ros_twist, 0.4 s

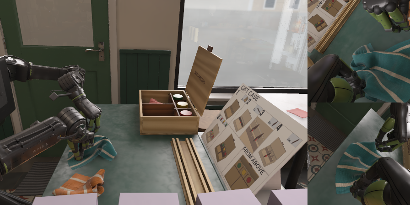R 422 -142 850, -1 0 -100, -2 100 0, 0, tips 15 46 123, 23 49 125, 6 48 125, -10 43 56, -22 42 51. L 433 26 856, 0 0 -100, -87 50 0, 0, tips 12 -42 125, 24 -47 125, 6 -52 126, -10 -43 56, -22 -42 51. Base. Camera 614 -832 1347, 9 92 -38, 100 -8 4

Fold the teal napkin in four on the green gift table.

right_twist: {linear: {x: 0.007, y: 0.012, z: 0.059}, angular: {x: -0.01, y: 0.00, z: -0.26}}
right_gripper: {position: 0.000}
right_thumb: {thumb_x: -0.003, thumb_y: -0.021, thumb_z: 0.012}
right_index: {index_x: 0.004, index_y: 0.016, index_z: 0.007}
right_middle: {middle_x: 0.002, middle_y: 0.012, middle_z: 0.005}
right_ring: {ring_x: 0.001, ring_y: -0.001, ring_z: 0.002}
right_little: {little_x: 0.000, little_y: 0.001, little_z: 0.003}
left_twist: {linear: {x: 0.003, y: 0.020, z: 0.057}, angular: {x: 0.00, y: 0.00, z: 0.10}}
left_gripper: {position: 0.000}
left_thumb: {thumb_x: 0.000, thumb_y: 0.000, thumb_z: 0.000}
left_index: {index_x: 0.000, index_y: 0.000, index_z: 0.000}
left_middle: {middle_x: 0.000, middle_y: 0.000, middle_z: 0.000}
left_ring: {ring_x: 0.000, ring_y: 0.000, ring_z: 0.000}
left_little: {little_x: 0.000, little_y: 0.000, little_z: 0.000}
cmd_vel: {linear: {x: 0.000, y: 0.000}, angular: {z: 0.000}}
